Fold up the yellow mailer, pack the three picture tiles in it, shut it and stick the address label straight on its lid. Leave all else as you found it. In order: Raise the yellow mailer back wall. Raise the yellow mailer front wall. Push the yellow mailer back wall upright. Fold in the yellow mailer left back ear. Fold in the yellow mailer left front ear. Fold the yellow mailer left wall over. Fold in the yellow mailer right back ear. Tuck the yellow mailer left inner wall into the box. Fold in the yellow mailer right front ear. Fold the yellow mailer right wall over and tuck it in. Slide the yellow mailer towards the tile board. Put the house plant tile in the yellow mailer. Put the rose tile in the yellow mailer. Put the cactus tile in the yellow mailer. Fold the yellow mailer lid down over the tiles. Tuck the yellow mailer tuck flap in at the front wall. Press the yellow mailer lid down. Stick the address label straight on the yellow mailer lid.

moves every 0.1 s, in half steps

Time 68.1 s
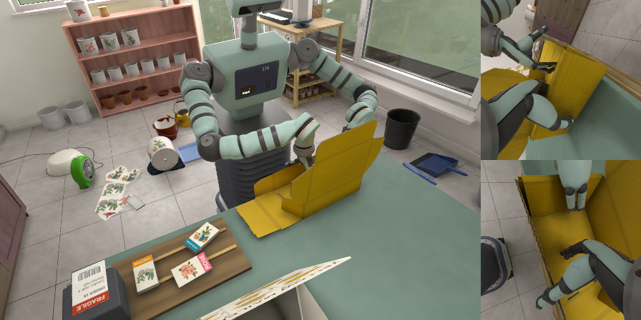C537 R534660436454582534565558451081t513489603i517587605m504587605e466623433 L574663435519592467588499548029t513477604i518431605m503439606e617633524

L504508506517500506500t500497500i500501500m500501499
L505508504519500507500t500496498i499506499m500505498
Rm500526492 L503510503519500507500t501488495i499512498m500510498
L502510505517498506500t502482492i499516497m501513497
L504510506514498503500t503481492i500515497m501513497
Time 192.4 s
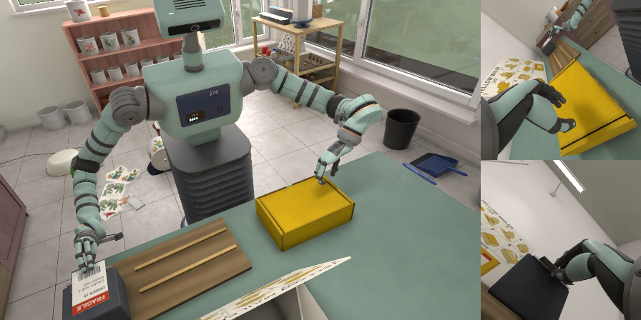C537 R393649350544517412508402484000t513534605i518545606m503546605e344646456 L550637405500600500584500555033t513483604i518438605m504438605e577623481

Rt501512495i499493496m500496498
Rt501511496
hold
hold
Re488486487
Re470462472
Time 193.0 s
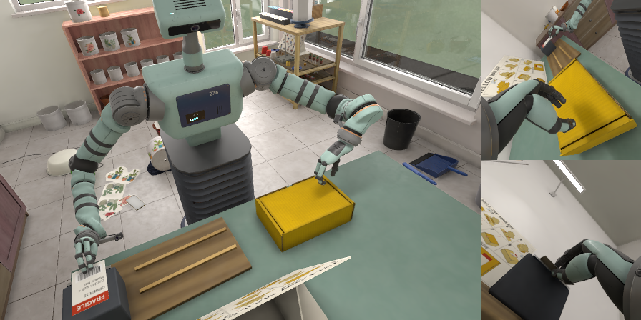C537 R393649350544517412508402484000t513536604i517545605m503545605e343645455 L550637405500600500584500555033t513483604i518438605m504438605e577623481

Re463448461
R499498502e466440453
Re470436447
Re476436442
Re484436439
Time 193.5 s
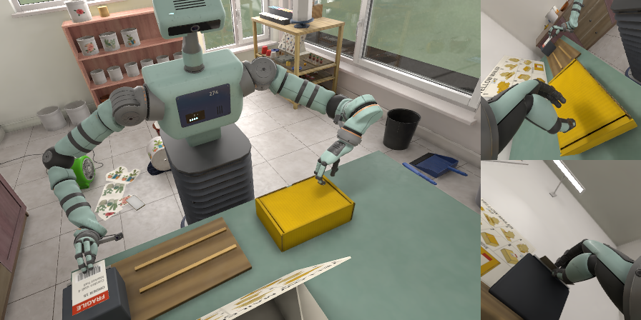C537 R393649350543517412507401485000t513536604i517545605m503546605e334628443 L550637405500600500584500555033t513483604i518438605m504438605e577623481

Re493438438
Re501442439
Re507448441
Re512456443
Re515460448
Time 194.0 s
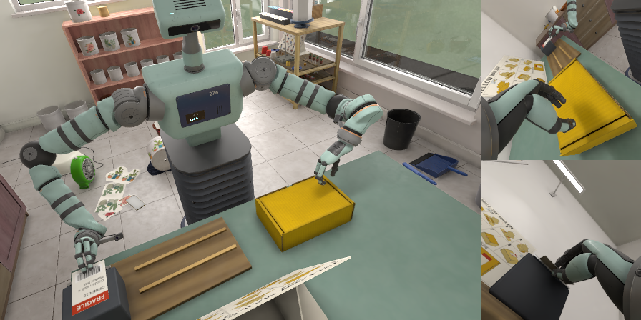C537 R393649350543517412507401485000t513536604i517545605m503546605e334613427 L550637405500600500584500555033t513483604i518438605m504438605e577623481

Re517464453
Re520472456
Re521476459
R499494502e515480471
R499488502e507486486
